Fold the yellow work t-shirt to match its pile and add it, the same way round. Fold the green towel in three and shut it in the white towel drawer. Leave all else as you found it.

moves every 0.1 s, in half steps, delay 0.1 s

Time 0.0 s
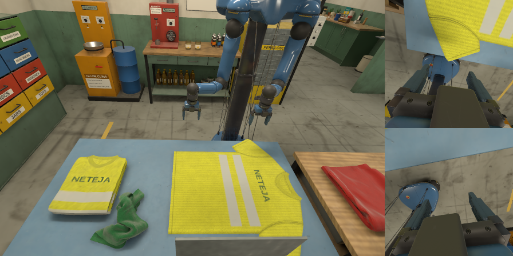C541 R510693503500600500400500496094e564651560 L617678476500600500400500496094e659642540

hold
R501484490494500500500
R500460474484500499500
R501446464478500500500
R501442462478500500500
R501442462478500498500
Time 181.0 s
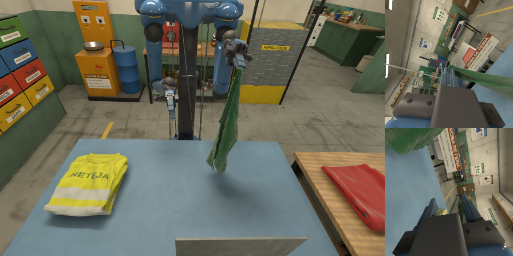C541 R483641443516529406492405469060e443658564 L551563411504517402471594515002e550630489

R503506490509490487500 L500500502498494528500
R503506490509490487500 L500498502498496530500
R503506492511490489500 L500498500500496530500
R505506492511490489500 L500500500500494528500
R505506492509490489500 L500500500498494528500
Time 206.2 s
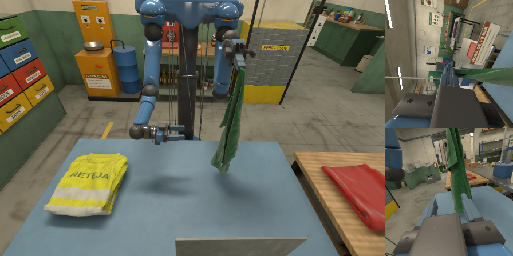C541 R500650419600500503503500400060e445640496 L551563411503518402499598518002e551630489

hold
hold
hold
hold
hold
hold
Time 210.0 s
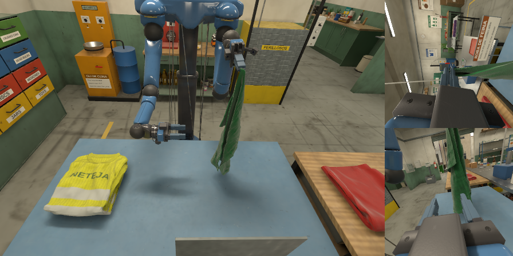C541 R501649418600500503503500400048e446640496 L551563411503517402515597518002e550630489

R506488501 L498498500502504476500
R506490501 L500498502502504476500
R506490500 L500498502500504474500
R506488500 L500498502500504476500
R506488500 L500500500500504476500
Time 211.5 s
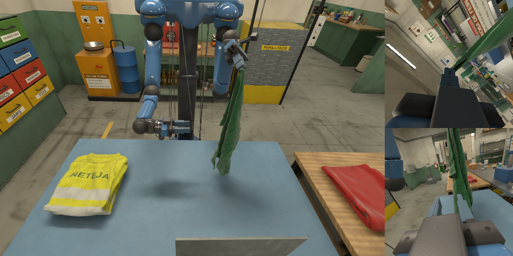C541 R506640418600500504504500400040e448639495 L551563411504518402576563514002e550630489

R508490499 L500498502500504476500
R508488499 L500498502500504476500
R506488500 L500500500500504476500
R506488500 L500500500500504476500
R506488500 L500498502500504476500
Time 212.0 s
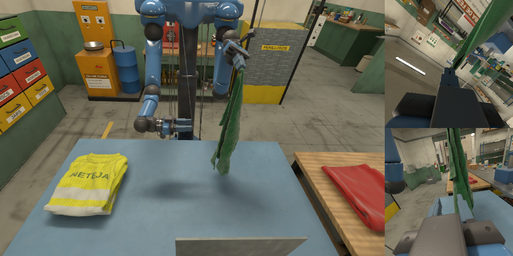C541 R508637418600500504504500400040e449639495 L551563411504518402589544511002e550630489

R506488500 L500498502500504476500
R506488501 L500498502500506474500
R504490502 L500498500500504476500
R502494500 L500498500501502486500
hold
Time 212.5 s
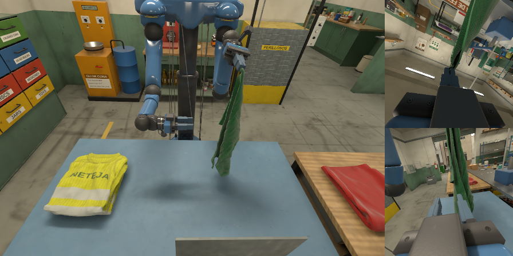C541 R510634418600500504504500400040e449639495 L551563411504517402597523508002e550630489

hold
L500500502
hold
hold
hold
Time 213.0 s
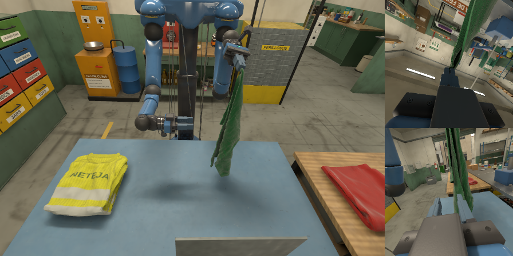C541 R510634417600500504504500400040e449639495 L551563411503518402597522507002e550630489

hold
hold
hold
hold
hold
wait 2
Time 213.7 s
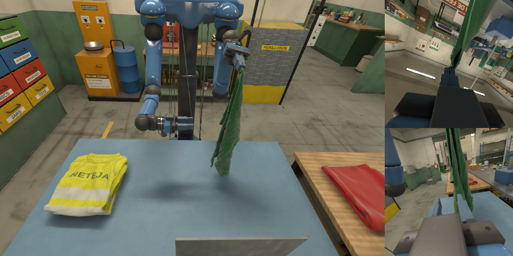C541 R510634417600500504504500400040e449639495 L551563411503518402597522507002e550630489

hold
hold
hold
hold
hold
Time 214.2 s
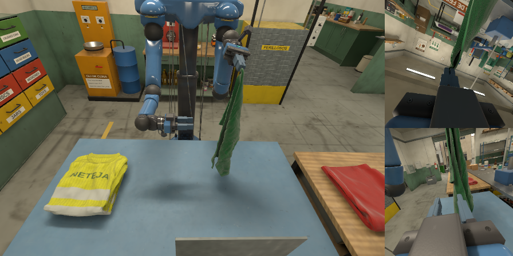C541 R510634417600500504504500400040e449639495 L551563411503518402597522507002e550630489

hold
hold
hold
hold
hold
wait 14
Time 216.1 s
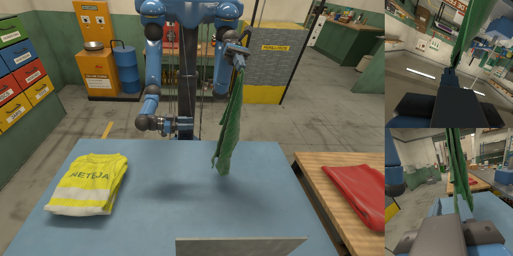C541 R510634417600500504504500400040e449639495 L551563411503518402597522507002e550630489

hold
hold
hold
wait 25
R514494499
R528490496
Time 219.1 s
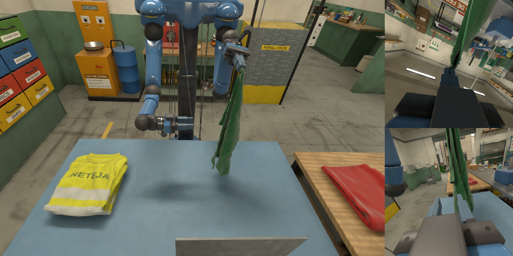C541 R510634417600500504504500400040e449639495 L551563411503518402597522507002e550630489

R534488495
R534488495
R532488495502500500500
R532488495
R532488495500502500500
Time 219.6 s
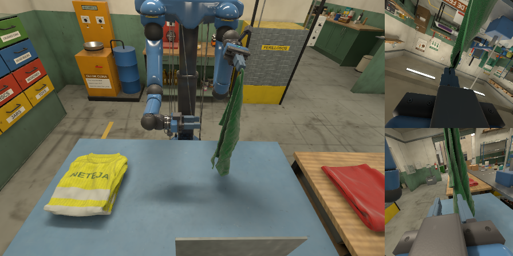C541 R518631416600500504504500400040e453637493 L551563411503518402597522507002e550630489

R532488495
R532488493
R530490496
R518494499
hold
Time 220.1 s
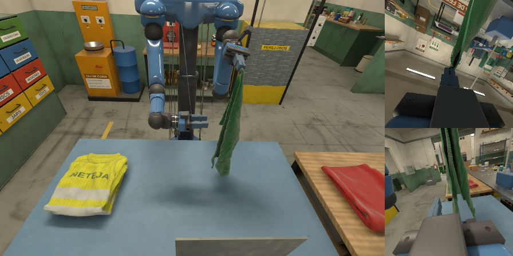C541 R527628414600500504504500400040e457635491 L551563411503518402597522507002e550630489

hold
hold
hold
hold
hold
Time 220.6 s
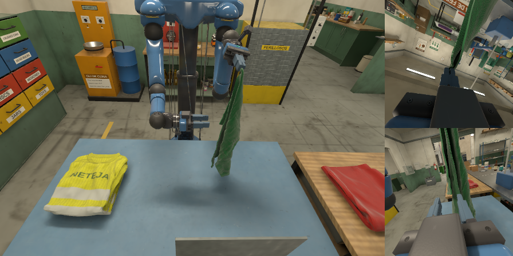C541 R528628414600500504504500400040e457635491 L551563411503518402597522507002e550630489

R512500499500496500500
R524500498500492500500
R528498500500490500500
R528500500500490500500
R526500500500490500500
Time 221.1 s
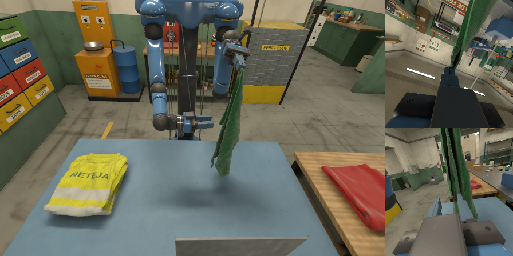C541 R533628414600500510510501400040e460632488 L551563411503518402597522507002e550630489

R524498502500490500500
R522498502498490500500
R520498502498490500500
R518498504500494500500
R518500503
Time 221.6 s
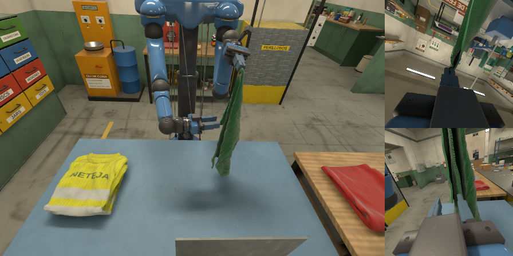C541 R539628414598500519519500402040e464624481 L551563411503518402597522507002e550630489

R518500503
R518498503
R518498503
R516500505
R516500505
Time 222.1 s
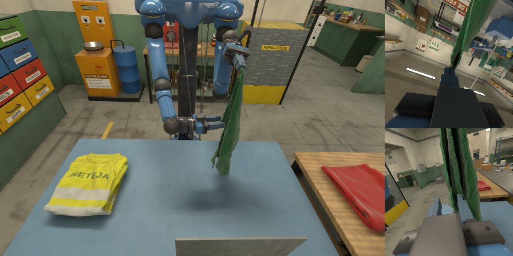C541 R544628415598500519519500402040e466622481 L551563411503518402597522507002e550630489

R514498505
R512498505
R510500505
R506500503
R502498502
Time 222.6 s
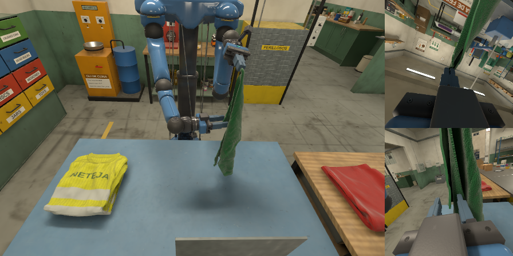C541 R548628416598500519519500402040e468622482 L551563411503518402597522507002e550630489

hold
hold
hold
hold
hold
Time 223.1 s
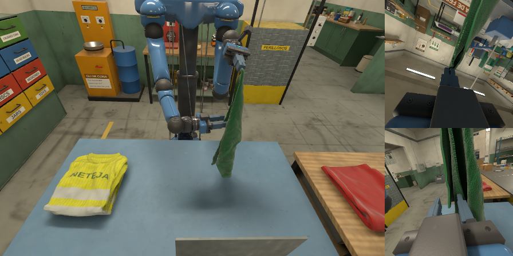C541 R548628416598500519519500402040e468622482 L551563411503518402597522507002e550630489

hold
hold
hold
hold
hold
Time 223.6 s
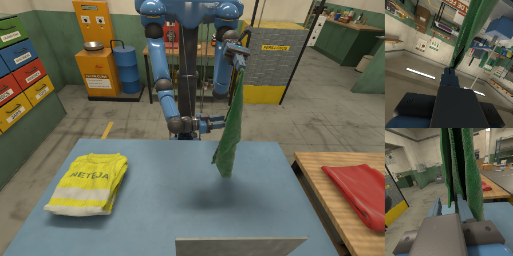C541 R548628416598500519519500402040e468623482 L551563411503518402597522507002e550630489

hold
hold
hold
hold
hold
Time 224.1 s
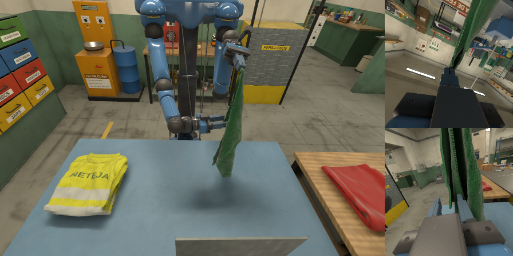C541 R548628416598500519519500402040e468622482 L551563411503518402597522507002e550630489

hold
hold
hold
hold
hold
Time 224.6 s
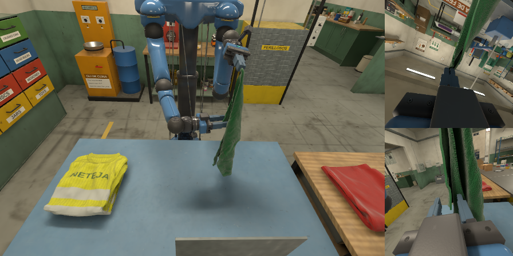C541 R548628416598500519519500402040e468622482 L551563411503518402597522507002e550630489

hold
hold
hold
hold
hold
